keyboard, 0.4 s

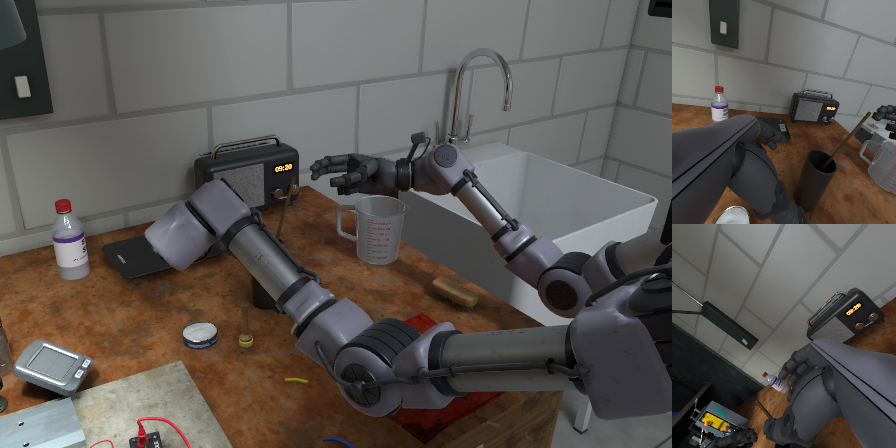R -5 430 1111, -81 5 -58, -58 4 81, 52, tips 15 13 124, 23 80 125, 5 80 125, -11 40 66, -27 38 60. L -161 500 934, 52 68 52, 68 5 -73, 96, tips 15 12 123, 26 -105 124, 5 -106 125, -16 -106 122, -40 -102 103. Base. Camera 659, 1 43 90, 100 -3 0

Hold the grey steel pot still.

R> a16 f16 s10 k5 e1 j6 L> d15 f10 w47 k3 q1 l1
